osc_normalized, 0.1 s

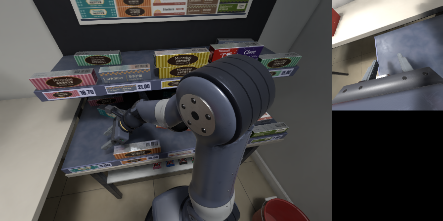R 362 335 83, 0 77 -64, 100 0 -1, 57. Base. Head -10 46. Camera 20 140 572, 69 -12 -72, -17 -99 0

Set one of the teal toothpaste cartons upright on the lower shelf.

[0.022, -0.011, -0.001, 0.039, -0.021, -0.027, -0.09, 0.000, 0.000, 0.000, 0.000, 0.000]
